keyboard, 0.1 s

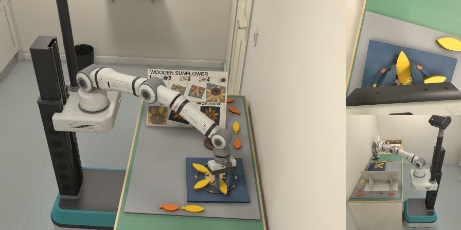R 232 1276 1169, 7 97 -25, -96 0 -29, 34. Base. Camera 1339, 1 61 79, 100 -1 0

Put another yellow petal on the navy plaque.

> d1 f1 x8
